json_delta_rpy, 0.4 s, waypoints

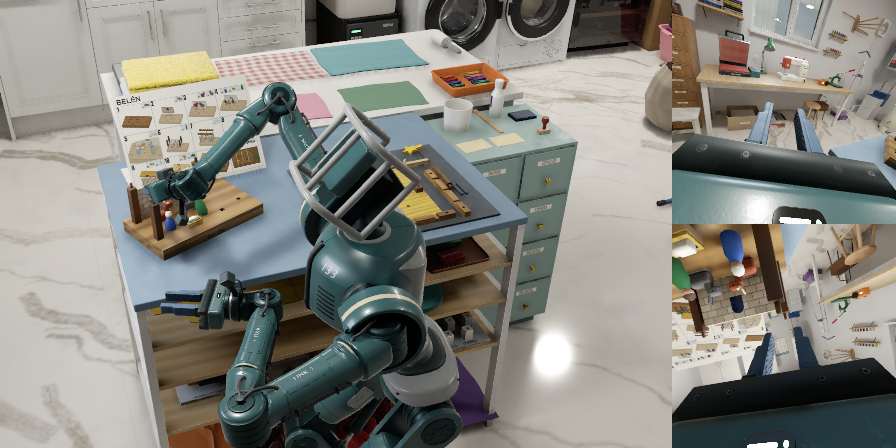R 483 -450 197, 48 -76 -43, 85 53 0, 28. L 455 13 187, 97 -26 0, -26 -97 -1, 30. Base. Camera 368 1327 1225, -17 -82 -55, -98 20 0

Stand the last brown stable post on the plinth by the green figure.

{"right": {"position": {"x": -21.6, "y": -18.5, "z": 15.0}, "rotation": {"roll": 4.9, "pitch": 3.1, "yaw": -1.5}}}
